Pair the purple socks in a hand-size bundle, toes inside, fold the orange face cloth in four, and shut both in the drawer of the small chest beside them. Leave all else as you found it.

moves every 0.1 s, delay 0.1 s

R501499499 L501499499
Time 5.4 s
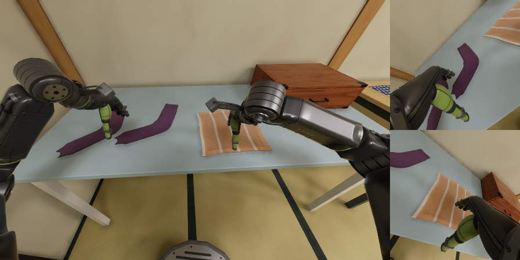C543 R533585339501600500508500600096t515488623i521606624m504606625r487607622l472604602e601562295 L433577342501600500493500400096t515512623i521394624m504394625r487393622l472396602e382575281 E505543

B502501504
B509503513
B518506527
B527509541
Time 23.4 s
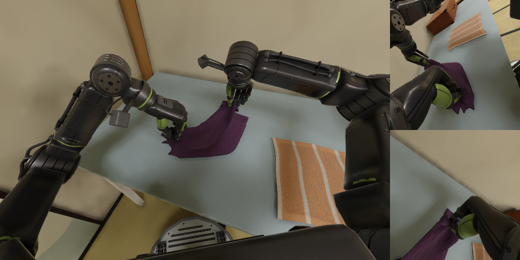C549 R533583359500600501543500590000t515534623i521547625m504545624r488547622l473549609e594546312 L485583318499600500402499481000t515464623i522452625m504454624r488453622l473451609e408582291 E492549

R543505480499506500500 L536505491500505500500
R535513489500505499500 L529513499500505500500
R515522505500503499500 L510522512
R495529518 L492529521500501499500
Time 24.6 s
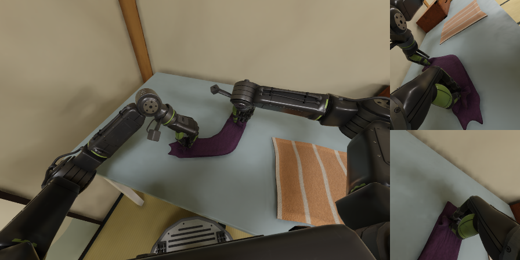C549 R545610364500600500551500586000t515534623i521548625m504545624r488547622l473549609e601556308 L493610328500600500401500489000t515464623i522452625m504454624r488453622l473451609e414593288 E492549

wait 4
R499499499 L499499499
R498499499 L498499499
hold
hold
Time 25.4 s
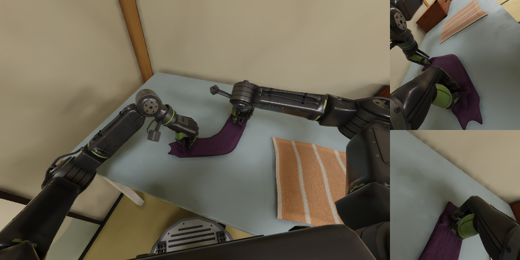C549 R545610364500600500551500586000t515534623i521548625m504545624r488547622l473549609e600557308 L493610329500600500401500489000t515464623i522452625m504454624r488453622l473451609e414593288 E492549

hold
R500499500t504532484i498483491m501495496r499503501l499504501 Lt504469485i497519490m501506496r500497500l499497501
R500498501t502509497i500506501m500515502r499515502l496514503 L498499498t501489496i499499499m500489501r499485502l497485502
R500498501t500480502i501534503m499537504r499532502l497531502 L497499498t500515501i500474502m499471503r498470501l498472501
R500497501t500468502i500539501m500539502r499536500l501538498 L497499498t500525502i500470500m499470502r499470500l500474500
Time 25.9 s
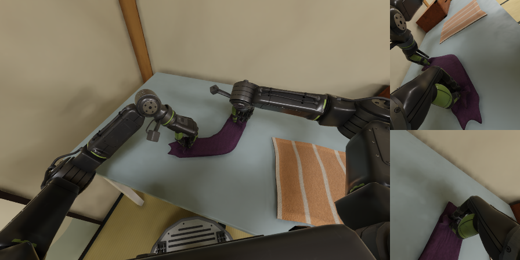C549 R545610365500600500551500586000t515537622i521552626m504552625r486556624l470558612e600557308 L492610328500600500401500489000t515462622i521448626m503449625r487445623l471443611e414593287 E492549

R501497502t500464501i499530499m500527499r501524498l503527497 L497499498t500530502i499473499m501479499r501480498l502481498
Rt500482499i499516497m501514497r502510498l502513497 L497499497t500516501i499486498m502487498r502491498l502490498
R501498501t500495499r501507498l501505498 L497499497t500505500i500495500m501494499r501497499l501494499
R501496501 L497499498
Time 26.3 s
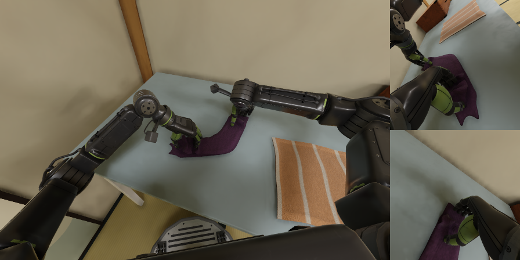C549 R545610365500600500551500586070t515503624i521588625m504588625r487586623l471590609e600556308 L491610328500600500401500489054t515489624i521419625m504421625r487419622l472418609e413593287 E492549

R502490503i500501500m500501500 L497499498t500499500
R503482504r500501500l500502499 L497498498
R509470507 L497498497
R516462510 L496499497
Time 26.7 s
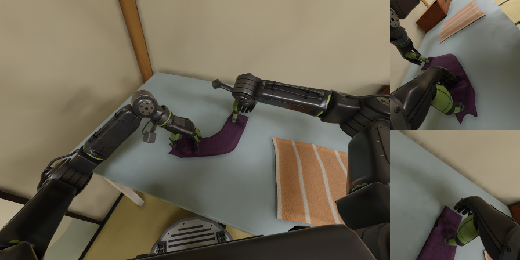C549 R547605367500600500551500586072t515504624i521590625m504590625r487590622l473589609e601555308 L490610327500600500401500489054t515488624i521419626m504419625r487418621l472416609e412593286 E492549

R523465513e509483492
R526473515 L497499498
R523480513 L497498498
R516486509 L496498498
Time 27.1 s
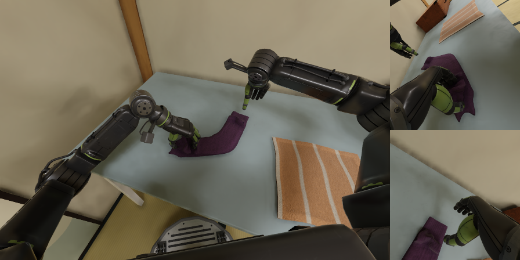C549 R557591374500600500551500586072t515504624i521590625m504590625r487590622l473588609e604548305 L489609326500600500401500489054t515488624i521419626m504419625r487418621l472416609e411593286 E492549

R508493504 L497501498
L497504498
L498506499
L499507499
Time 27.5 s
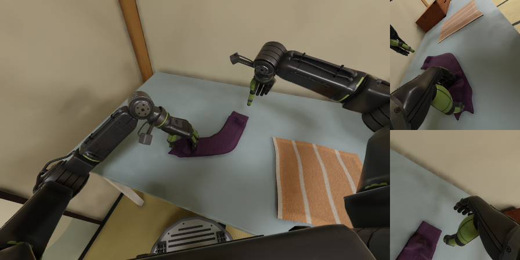C549 R560589375500600500551500586071t515504624i521590625m504590625r487590622l473588609e605547304 L488611326500600500401500489054t515488624i521419626m504419625r487418621l472416609e410594285 E492549

hold
L499505499
R499499500 Lm501499501
Lm501498501
Lt500494500i500505500m500504501r500505500l500504500
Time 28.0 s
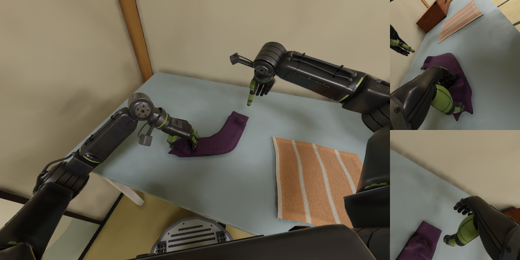C549 R560589376500600500551500586071t515504624i521590625m504590625r487590622l473588609e605548304 L488611326501600501401501489054t515488624i521419626m504420625r487418621l472416609e410595284 E492549

L500505499
L501506499m500505500r500505500l500504500
L500506499t500496500i500505500m500505500r500505500l500504500
L500505499t500496500i500505500m500505500r500505500l500504500
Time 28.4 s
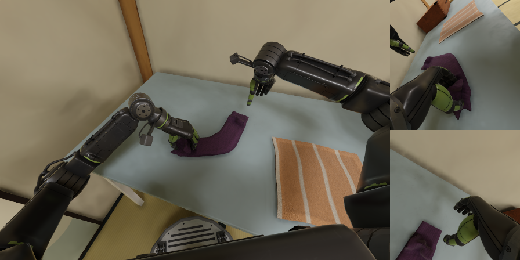C549 R560589376500600500551500586071t515504624i521590625m504590625r487590622l473588609e605548304 L489611327502600501401502490045t515483624i521423625m504424625r487424622l472420609e410595285 E492549

L500505499i500505500r500505500l500504500
L500505499t500496500i500505500m500504500r500505500l500504500
L500505499t500496500i500505500m500504500r500505500l500504500
L500505499t500496500i500505500m500504500r500505500l500504500
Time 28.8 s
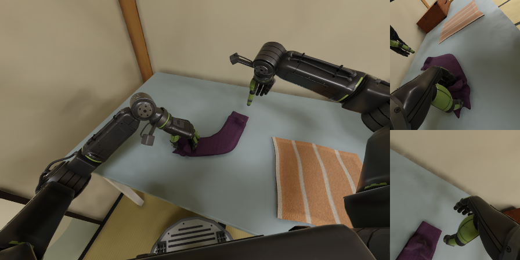C549 R560589376500600500551500586071t515504624i521590625m504590625r487590622l473588609e605548304 L490611327502600501401502490037t515479624i521427625m504428625r487430622l472425609e411595285 E492549

L500505499t500496500i500505500m500504501r500505500l501505500
L500505499t500496500i500505500m500504501r500505500l501505500
L500505499t500496500i500505500m500504500r500505500l500505500
L500505499t500496500i500505500m500505500r500505500l500505500
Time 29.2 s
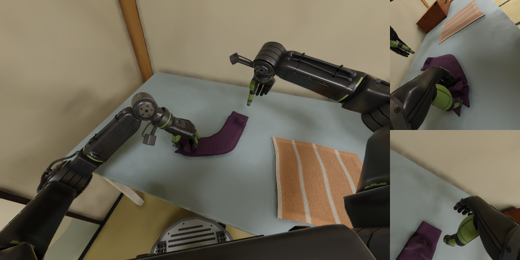C549 R560589376500600500551500586071t515504624i521590625m504590625r487590622l473588609e605548304 L491611327501600501401501490029t515475624i521431625m504432625r487435622l473431609e411595286 E492549

L500505499t500495500i500505500m500505500r500505500l500505500
L500505499t500495500i500505500r500505500l500506500
L500505499t500495500i500505500m500504500r500505500l500506500
L500505499t500495500i500505500m500504500r500505500l500506500
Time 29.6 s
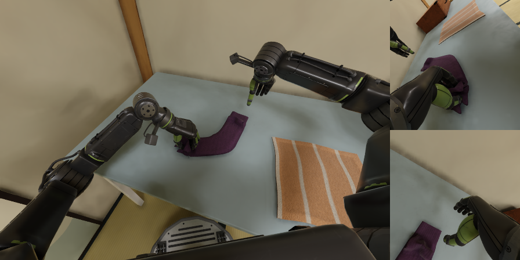C549 R560589376500600500551500586071t515504624i521590625m504590625r487590622l473588609e605548304 L492611327501600501401501489018t515470625i521437625m504438625r487442622l472438610e412595286 E492549

L500505499t500495500i500505500m500504501r500505500l500506500
L500505499t500494500i500505500m500504501r500505500l500506500
L500505499t500494499i500505500m500504500r500505500l500506500
L500505499t500493499i500505500m500505500r500506500l500506500
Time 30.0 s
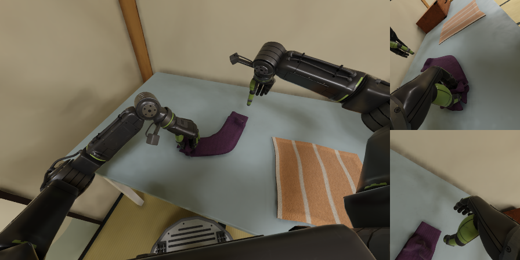C549 R560589376500600500551500586071t515504624i521590625m504590625r487590622l473588609e605548304 L493611327501600501401501489009t515466625i521442625m504443625r487448622l472445610e413594286 E492549

L500504499t500493499i500505500m500505500
L500504499t500495500i500499500l501503499
L500504499t501498499m500505500
Lm500506500
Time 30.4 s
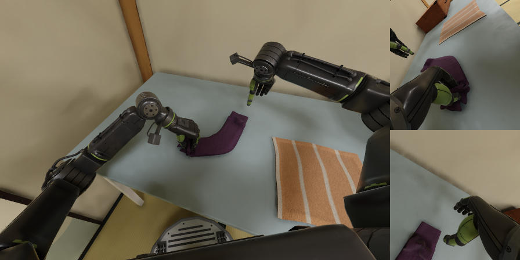C549 R560589376500600500551500586071t515504624i521590625m504590625r487590622l473588609e605548304 L494611327501600500401501489005t514465626i521445626m504447626r487453622l472451609e414594287 E492549

Lt501493499i500501500m500501500r500499500l500498500
Lt502477493i499509497m501503498
Lt504462483i499516493m501506495
L499503499t506454474i498522489m501511493
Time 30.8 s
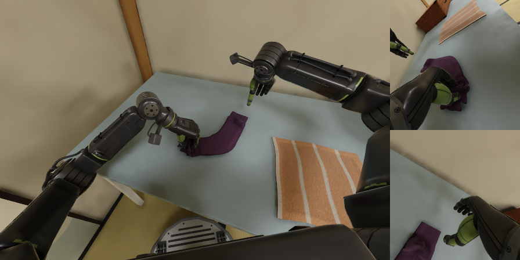C549 R560589376500600500551500586071t515504624i521590625m504590625r487590622l473588609e605548304 L494611327500600501401500489003t514464625i521445625m504448626r487452622l473449609e414594287 E492549

L501497499l500501500
L504489499
L508478500500499500500t506457475m500513494
L512470500500498500500
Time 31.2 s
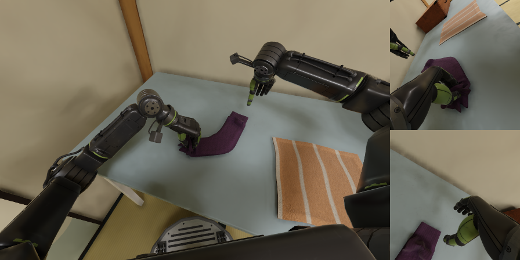C549 R560589375500600500551500586071t515504624i521590625m504590625r487590622l473588609e605547304 L495609327500600500401500489001t515462625i522445625m505446626r487451622l473450609e415593288 E492549

L520469501500496500500
L528473502500495500500t506457475
L535481502500494500500i497522489
L539489502500493499500i497523489
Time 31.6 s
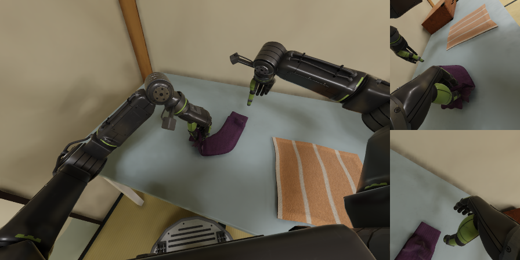C549 R560589375500600500551500586071t515504624i521590625m504590625r487590622l473588609e605547304 L505596328500600500401500483001t515461625i522445625m502446626r487451623l473450609e422587295 E492549

L539500503501493499500r501502499
L536509503501493500500
L527517501500495500500m503514493l500501500
L517521500500497500500
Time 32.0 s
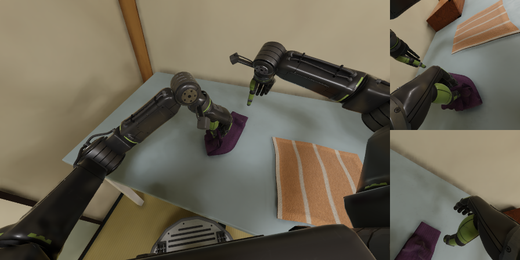C549 R560589375500600500551500586071t515504624i521590625m504590625r487590622l473588609e605547304 L521598329499600500404499474000t515461625i521444626m502446626r488452622l473450609e435585299 E492549

L508520500t506457475
L504515499
L501508499
Li498525488
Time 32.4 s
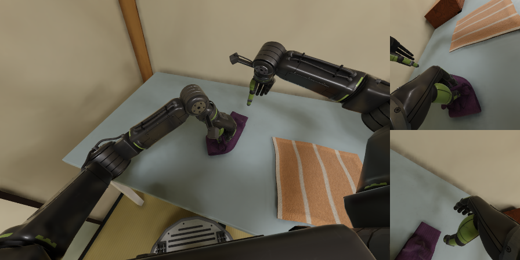C549 R560589375500600500551500586071t515504624i521590625m504590625r487590622l473588609e605547304 L525606330499600500404499472000t515460625i521444626m501447626r488452622l472451609e438588297 E492549

hold
L499499499
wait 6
Lt505465481i499520491m504510495r499497501l499496501
Lt502492495i500500498m502494499r499487502l496483503
L500498500t500522501i500479500m501475501r499472501l498472502
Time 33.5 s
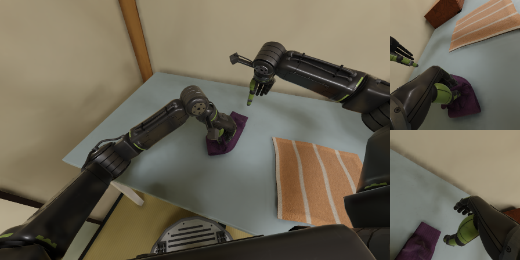C549 R560589375500600500551500586071t515504624i521590625m504590625r487590622l473588609e605547304 L525606330500600500404500472000t516460625i522443626m502446626r487450622l472449609e438589297 E492549

Lt499533501i499473500m501472500r500470500l500472500
L501497499t499536500i499473499m502476499r501480499l502480499
L500495499t500518499i500488499r501490498l501487498
L497482498t500505499m500496499r501494498l502493498
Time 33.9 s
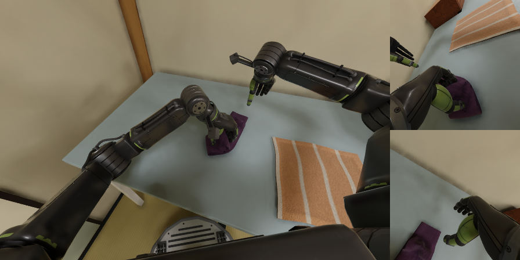C549 R560589375500600500551500586071t515504624i521590625m504590625r487590622l473588609e605547304 L525606330500600500404500472060t515491625i521415626m504417626r487420623l471417611e438588297 E492549

L491469497500498499500t500499500i500501500r500495499
L477465497500493500500
L462470499500488500500t500499500
L453480501500484500500
